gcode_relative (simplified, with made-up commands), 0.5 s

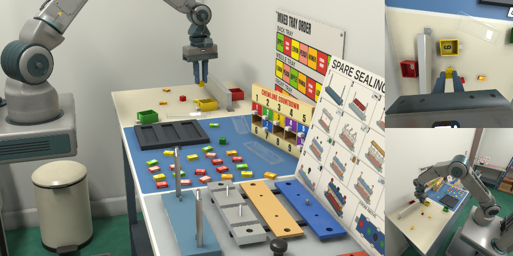R 602 178 88, 1 0 -100, -98 -19 -1, 17. Base. Camera 206 -1472 558, 20 91 -36, 97 -22 -3

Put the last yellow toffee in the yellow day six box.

G91 G1 X4.9 Y-52.0 Z-8.7 A-0.3 B0.1 C-2.1 S12.1
